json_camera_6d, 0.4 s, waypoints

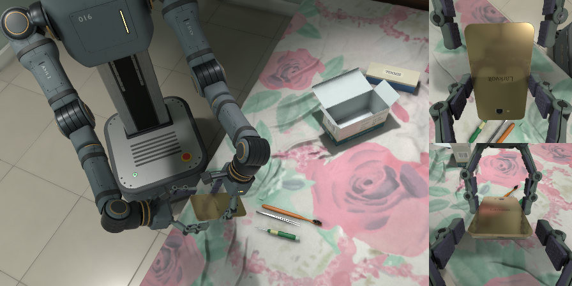R -38 175 1111, 89 -1 46, 31 76 -57, 100. L 11 168 1129, -35 65 67, -31 -76 57, 79. Camera 1204, -11 -57 -82
{"right": {"position": [-0.038, 0.175, 1.111], "rotation": [0.345, -0.652, -0.675, 0.307, 0.758, -0.575], "gripper": 0.100}, "left": {"position": [0.011, 0.168, 1.129], "rotation": [-0.883, 0.008, -0.469, -0.309, -0.761, 0.571], "gripper": 0.079}}

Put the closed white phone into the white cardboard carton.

{"right": {"position": [-0.037, 0.175, 1.112], "rotation": [0.346, -0.652, -0.675, 0.307, 0.758, -0.575], "gripper": 0.072}, "left": {"position": [0.011, 0.168, 1.129], "rotation": [-0.883, 0.008, -0.469, -0.310, -0.760, 0.571], "gripper": 0.073}}
